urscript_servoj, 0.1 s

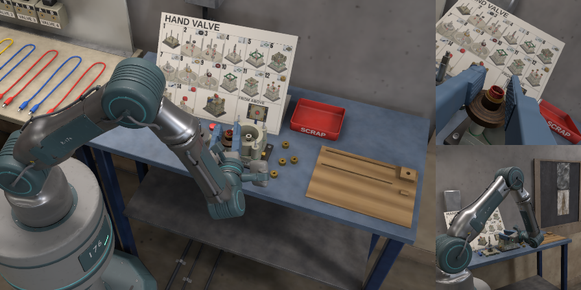R joints -12 44 113 88 91 11, 450 345 121, -25 97 1, 95 25 20, 34. Torso joints 110. Base. Camera 730 -508 1055, -24 62 -75, 94 35 -1
servoj([-0.2134, 0.7654, 1.9789, 1.5360, 1.5950, 0.1952])
rq_move(159)
set_torso([0.110])
set_base([0.000, 0.000, 0.0000])

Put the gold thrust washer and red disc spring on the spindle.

servoj([-0.2244, 0.7641, 1.9821, 1.5479, 1.5885, 0.1938])
set_base([0.000, 0.000, -0.0002])
